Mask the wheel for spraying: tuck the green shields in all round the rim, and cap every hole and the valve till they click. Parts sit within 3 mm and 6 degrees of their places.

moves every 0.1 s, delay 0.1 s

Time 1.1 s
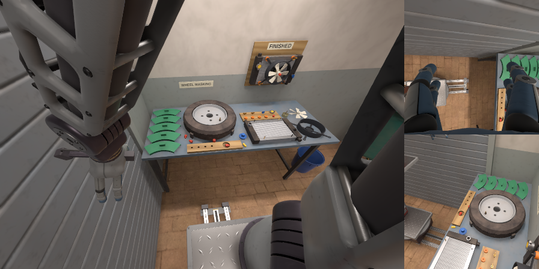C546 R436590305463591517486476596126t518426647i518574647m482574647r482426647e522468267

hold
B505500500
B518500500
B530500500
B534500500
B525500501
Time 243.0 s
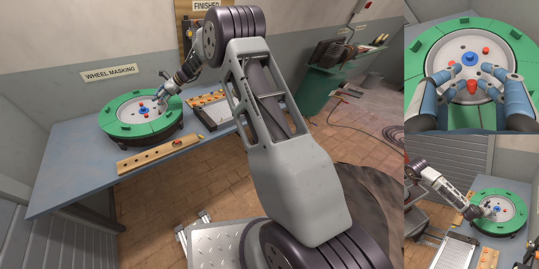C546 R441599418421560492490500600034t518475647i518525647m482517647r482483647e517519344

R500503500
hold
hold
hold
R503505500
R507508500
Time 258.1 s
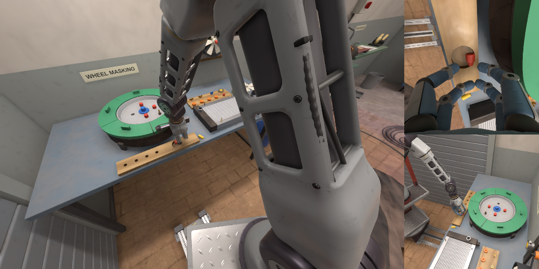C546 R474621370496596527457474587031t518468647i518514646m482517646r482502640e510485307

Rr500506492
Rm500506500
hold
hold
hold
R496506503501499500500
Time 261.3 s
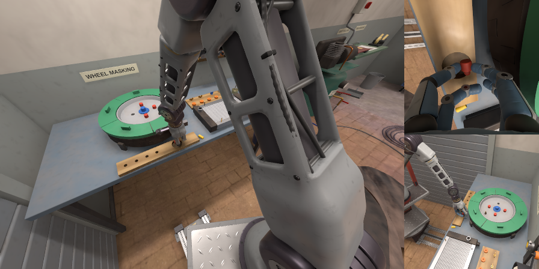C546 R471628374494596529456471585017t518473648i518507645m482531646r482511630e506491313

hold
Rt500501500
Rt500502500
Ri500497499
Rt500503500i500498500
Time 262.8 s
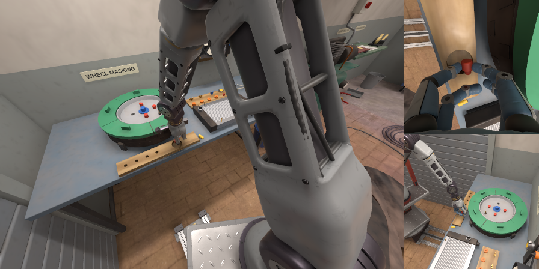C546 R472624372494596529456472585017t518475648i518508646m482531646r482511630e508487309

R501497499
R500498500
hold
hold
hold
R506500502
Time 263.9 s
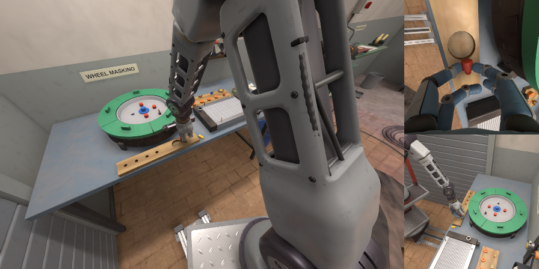C546 R480623375494596529456472585017t518475648i518508646m482531646r482511630e512486310

R512503506
R505504503
hold
hold
R500500500
hold
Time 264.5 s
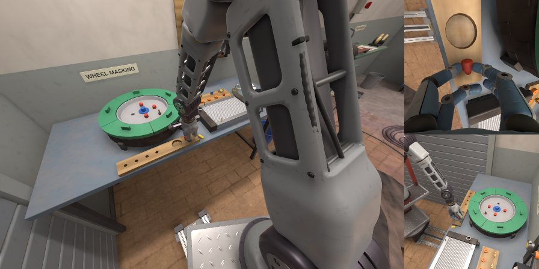C546 R485624377495596529456472585017t518475648i518508646m482531646r482511630e515487312

hold
Rt500503499
Rt500504499
R500501500
Rt500504500
Rt500503500
hold
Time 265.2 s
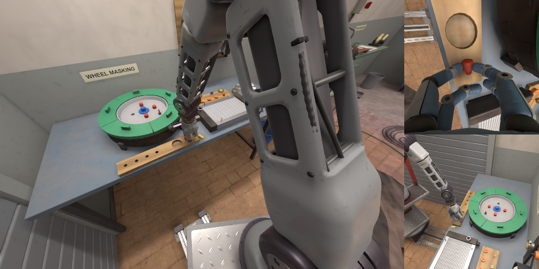C546 R485625377495596529456472585016t518477648i518509646m482531646r482511630e514487312

Rt500491499i500510500m500497500r500491509
Rt500483498i500514498r500476513
Rt500479497i500512497r500476513
Rt500496499i500517500r500476509
Rt500508500i500510502r500478505
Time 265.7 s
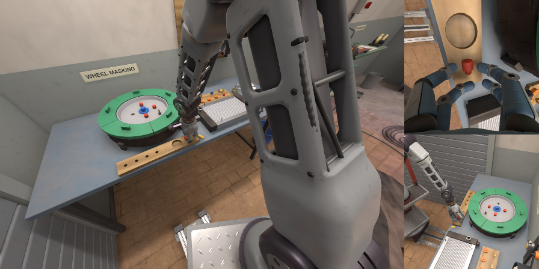C546 R485625377495596529456472585044t518460646i518520644m482528646r482490643e514487312

Rt500514501i500506502
hold
Rt500503500
Rr500499500
hold
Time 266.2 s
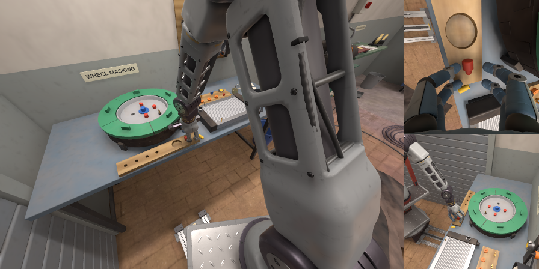C546 R485625377495596529456472585040t518472647i518528646m482528646r482472646e514487312

Ri500499501
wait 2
R499492498
R499485496499500500500
R499484496497499500500
R497489498494499501500
R493493497489498502500
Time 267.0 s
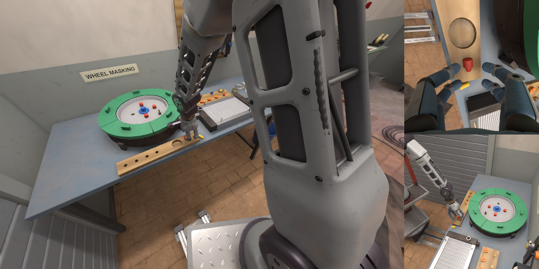C546 R484620375494596527456473586039t518472647i518528647m482528646r482472646e516484309

R488496495485497502500
R485498495483497502500
R485498494484497502500
R488498495487497502500
R492499497491497502500
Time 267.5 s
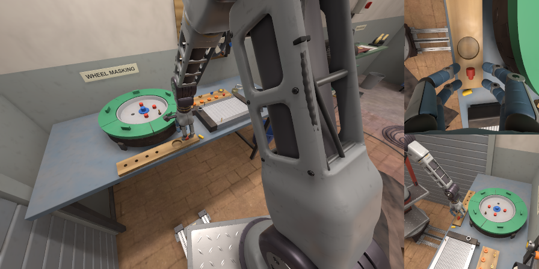C546 R478618372491600500452495588039t518472647i518528647m482528646r482472646e515488315

R496500499495499501500
hold
hold
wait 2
R500507500t500503500i500497500m500497500r500503500
R499515500t500504499i500494498m500495499r500505499
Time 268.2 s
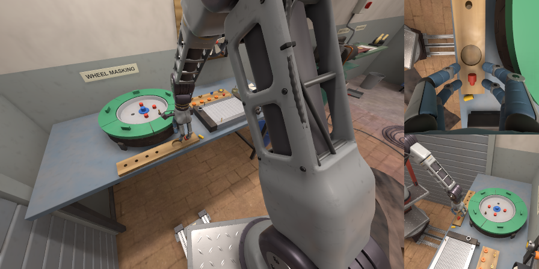C546 R476618371490599494451500587039t518472647i518528647m482528646r482472646e515489316

R499517501t500501500i500498500m500499500r500501500
R499514500t500502500i500498500m500498500r500501500
R500512500t500500501i500501501m500500501
R500511500
R500507500500501500500i500501500
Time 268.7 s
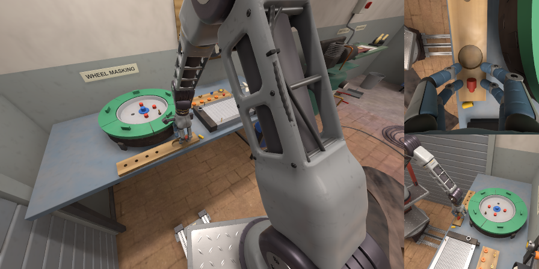C546 R476626371490599494451500587033t518475647i518524647m482525647r482475646e512493320

hold
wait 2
Rm500497501r500502501
hold
Rt500500499m500497500
Rm500496500r500503501
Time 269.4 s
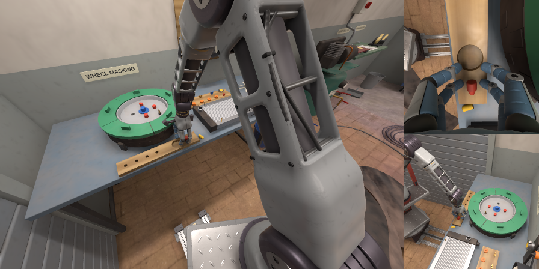C546 R476627371489599494451500587034t518475647i518525647m482523648r482476647e512493320

Rm500496499r500503500
Rm500496499r500503500
Rm500496499r500504499
Rm500496500r500504500
Rm500497500
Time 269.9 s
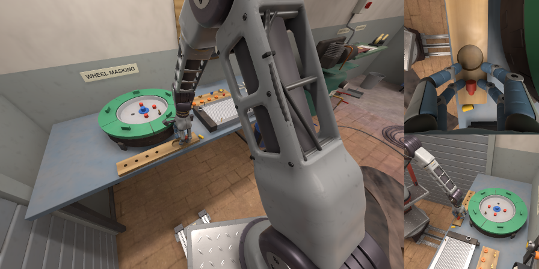C546 R476627371489599494451500587034t518475646i518525647m482518647r482480647e512493320

Rm500497500r500504500
Rm500496499r500505499
hold
R500499500m500496499
R500492500
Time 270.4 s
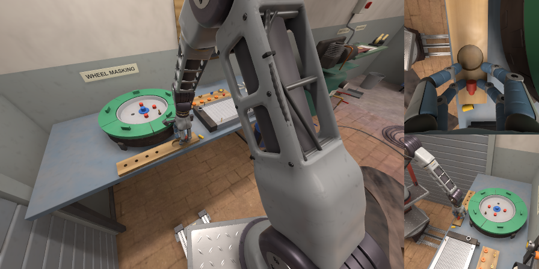C546 R476627371490599494451500587034t518475646i518525647m482516647r482482648e512493320

R501484501
R501476501500500501500
R502471501499501502500
R501463501497503505500
R500458503495504509500
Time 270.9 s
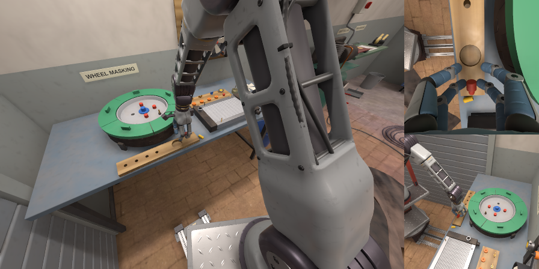C546 R477617372488599494452500588034t518475646i518525647m482516647r482482648e515489316

R495453510495506511500
R488453519495508511500
R476466531496509508500
R467483541497509505500
R462495546497508506500
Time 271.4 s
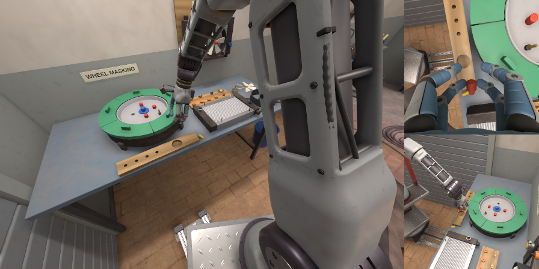C546 R471595379471595489463500593034t518475646i518525647m482516647r482482648e521485313

R462498547497507510500
R463500548496508516500
R464500548495508521500
R468501546495508525500
R473505542495507527500
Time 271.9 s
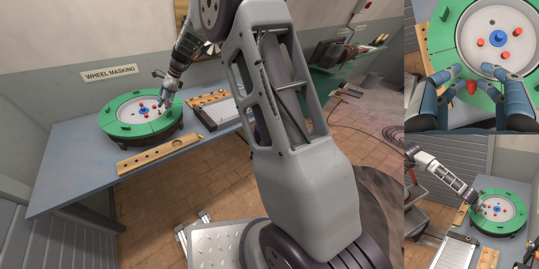C546 R449593406446583487477501597034t518475646i518525647m482516647r482482648e516507335

R481512532496506524500
R488519521497506519500
R494519510499505513500
R499516504500503507500
R501509500500502503500
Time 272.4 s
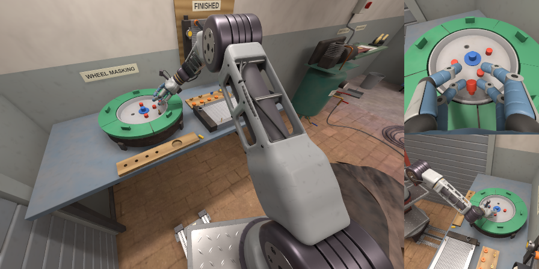C546 R441599418421560489486500599034t518475646i518525647m482516647r482482648e517520345

R501504500
hold
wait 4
R499500499
hold
hold
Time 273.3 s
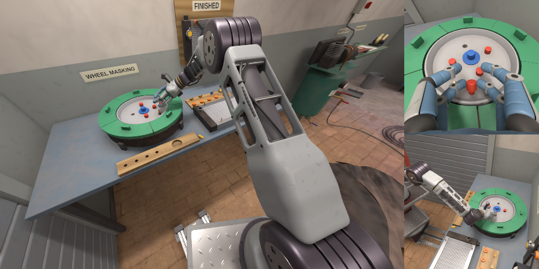C546 R441601418420559490488500599034t518475646i518525647m482516647r482482648e517520345

hold
R504504500
R507507500
R509504501
R509498501
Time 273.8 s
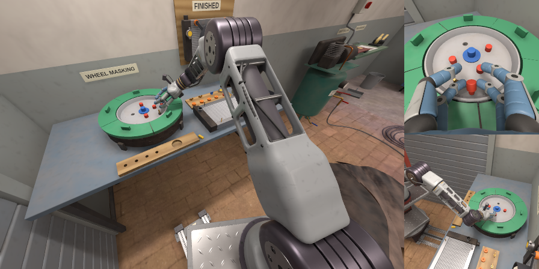C546 R443603418420559490488500599034t518475646i518525647m482516647r482482648e518520345

R510495502
R509495502
R509497501
R508498501
R506499501
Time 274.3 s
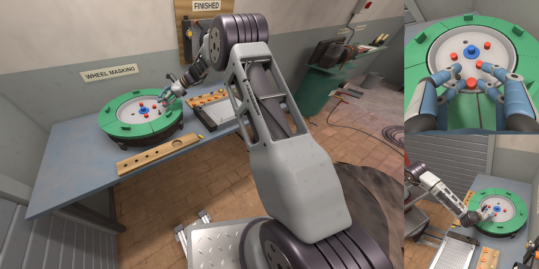C546 R448601419420559490488500599034t518475646i518525647m482516647r482482648e521518345

hold
hold
hold
R494499499
R487496498
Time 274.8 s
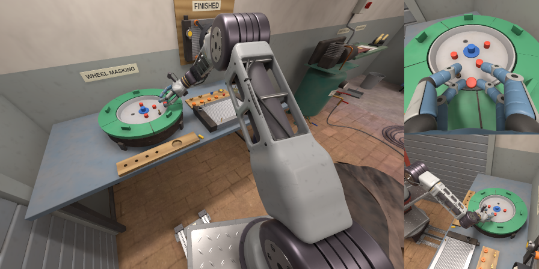C546 R448600419420559490488500599034t518475646i518525647m482516647r482482648e521518345

R479493496500501500500
R474490494500503500500
R464487491501505500500
R455486489501506500500
R446491487500507500500
